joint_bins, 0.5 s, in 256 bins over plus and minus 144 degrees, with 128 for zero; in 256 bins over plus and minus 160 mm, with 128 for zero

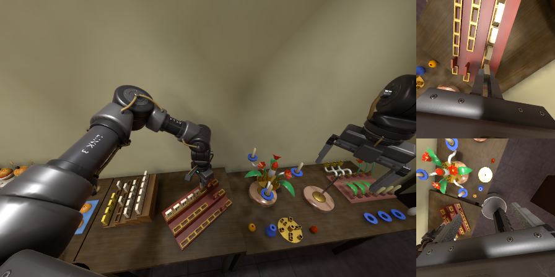R joints 142 37 -128 118 -69 34 -159, 450 -291 467, 0 0 -100, -59 -80 0, 110. L joints 99 12 -127 95 -54 5 -45, 520 136 172, 0 0 -100, 60 80 0, 10. Torso joints 915. Camera 134 19 773, 76 17 -62, 22 -97 0

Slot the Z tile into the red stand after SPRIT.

128 128 128 128 128 128 128 255 123 128 129 124 127 125 125 0 129
